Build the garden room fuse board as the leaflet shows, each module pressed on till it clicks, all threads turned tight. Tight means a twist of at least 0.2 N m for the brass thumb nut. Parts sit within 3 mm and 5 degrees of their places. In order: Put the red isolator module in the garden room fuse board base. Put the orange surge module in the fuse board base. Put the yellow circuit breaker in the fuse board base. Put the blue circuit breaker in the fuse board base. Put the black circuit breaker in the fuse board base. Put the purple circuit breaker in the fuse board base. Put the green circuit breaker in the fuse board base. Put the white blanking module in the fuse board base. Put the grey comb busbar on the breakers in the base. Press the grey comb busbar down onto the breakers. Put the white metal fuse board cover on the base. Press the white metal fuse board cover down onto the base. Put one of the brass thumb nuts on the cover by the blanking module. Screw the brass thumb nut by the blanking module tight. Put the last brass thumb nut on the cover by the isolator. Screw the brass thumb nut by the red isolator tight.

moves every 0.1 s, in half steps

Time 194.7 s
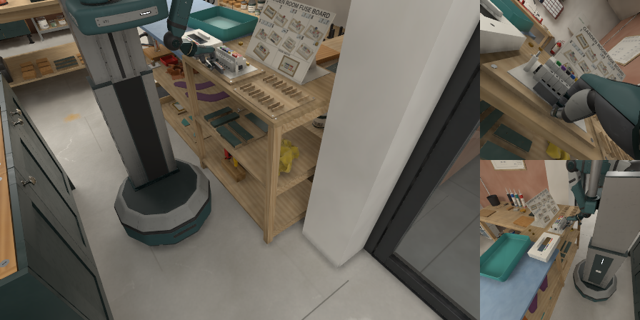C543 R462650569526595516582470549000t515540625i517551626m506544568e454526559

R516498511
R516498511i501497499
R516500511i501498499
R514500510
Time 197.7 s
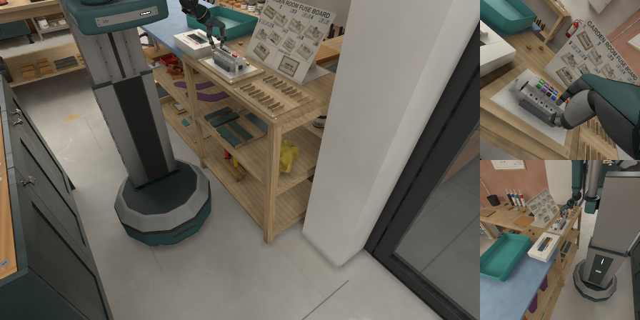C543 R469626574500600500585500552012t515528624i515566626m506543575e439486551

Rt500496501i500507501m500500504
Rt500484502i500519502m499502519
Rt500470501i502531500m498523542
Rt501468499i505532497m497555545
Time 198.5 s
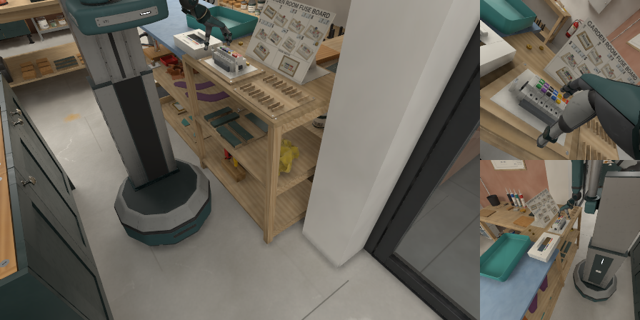C543 R469626574500600500585500552096t515489623i521607624m504600626e439486551

hold
hold
R531500535500496500500t500511501i500494501m500492500
R562500570500494500500t500516501i500488501m500487500
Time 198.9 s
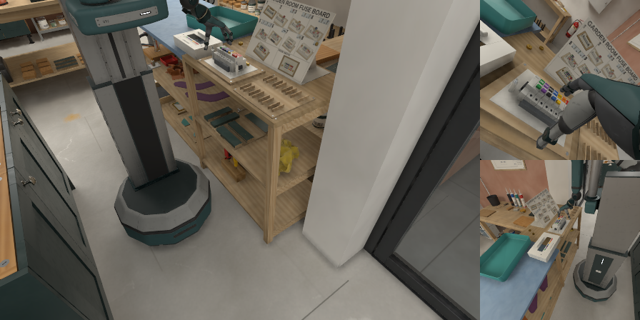C543 R471626576500600500585500553096t515489623i521604625m504605625e439486552

R577500588500492500500t500515501i500488501m500488500
R572500583500492500500t500512500i500492499m500488500
R544498553t500513500i500492499m500488500
R516498521t500514500i500490500m500488500
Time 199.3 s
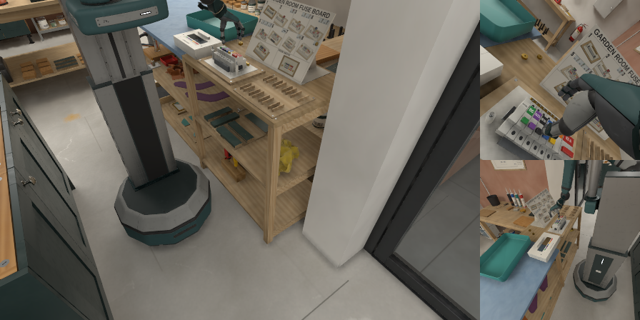C543 R485626592500600499582501557067t516508624i521591625m504589625e440490556

Rt500513500i500488500m500488500
Rt500510500i500488500m500488500
Rt500502500i500488500m500490500
Rt500501500i500495500m500495500
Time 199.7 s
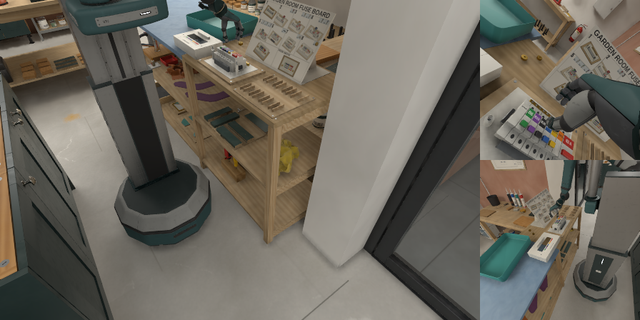C543 R485626592500600500582500557040t515521624i521576625m504574625e440490556

Rt500502500i500495500m500497500 B499500500
Rt500507499i500496499 B494500500
Rt500502500i500498500m500499500 B484500500
Rt500506499i500495499m500497499 B471500500
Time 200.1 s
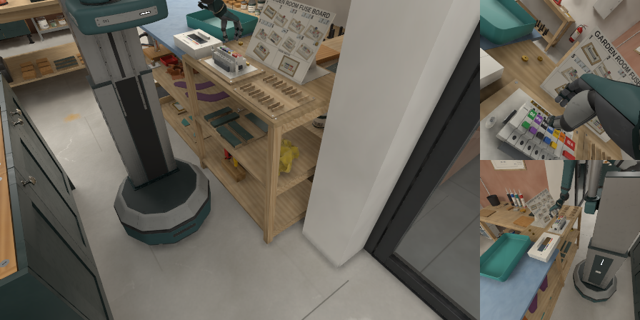C543 R484626594500600500582500557032t516524624i521571625m504571625e438490558

Rt500498500i500501500m500501500 B459500501
Rm500501500 B449500501
B441500501
B436500500
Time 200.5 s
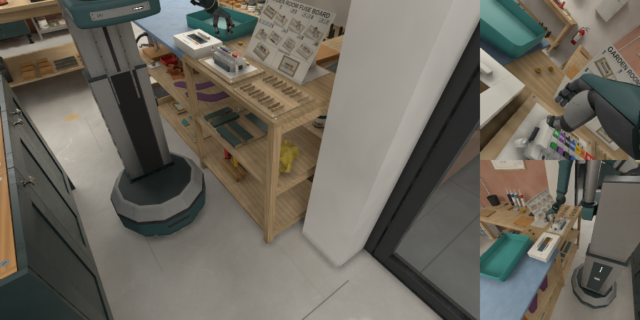C543 R473626611500600500582500557034t515523624i521571625m504572625e427490575

B432500501
B431500501
B432500501
B437500500
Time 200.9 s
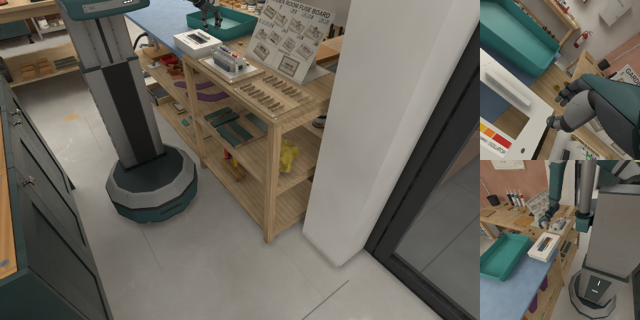C543 R459626631500600500582500557034t515522624i521571625m504572625e411490598

B443500501
B451500501
B461500501
B472500500
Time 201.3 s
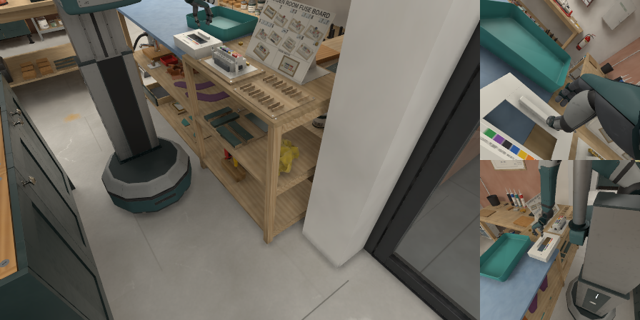C543 R445626652500600500582500557034t515522624i521571625m504572625e400490615

B485500500
hold
hold
hold
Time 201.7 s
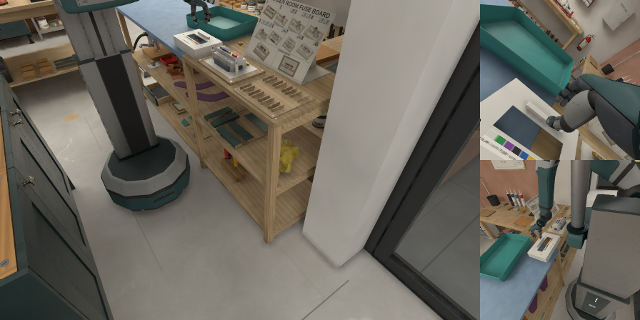C543 R443626654500600500582500557034t515522624i521571625m504572625e397490618

hold
hold
hold
hold
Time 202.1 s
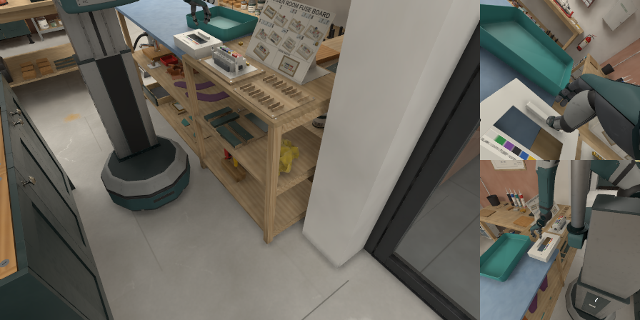C543 R443626655500600500582500557034t515522624i521571625m504572625e397490618

R503524493500502500500
R506544489500504500500
R506536491
R503514495
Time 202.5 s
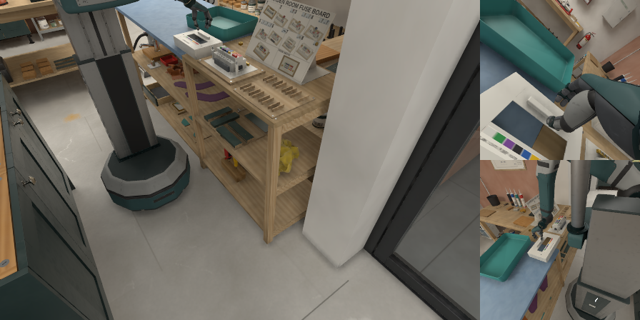C543 R444632653500600500583500556034t515522624i521571625m504572625e400495619

hold
hold
R500520500
R500542500
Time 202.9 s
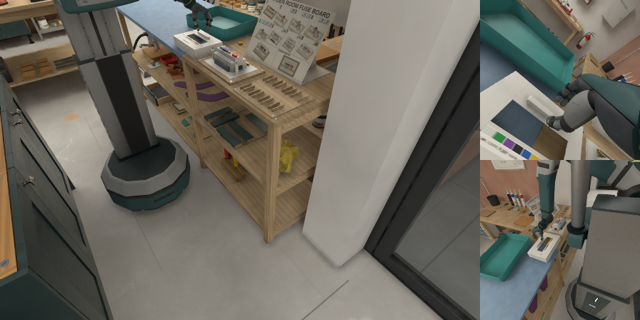C543 R444633653500600500583500556034t515522624i521571625m504572625e401497620

R498546500
R498534500
R498518500
hold
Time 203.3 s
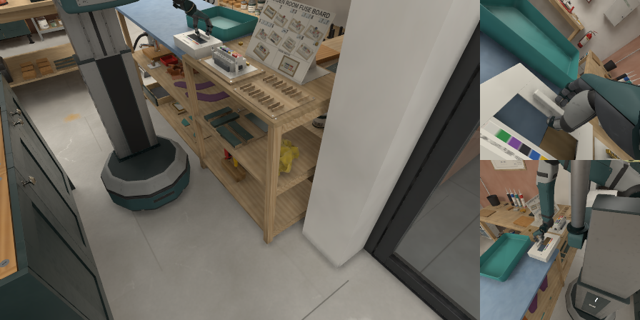C543 R443641653500600500583500556034t515522624i521571625m504572625e404503621

hold
Rt500504500i500496500m500496500
hold
Rm500496500
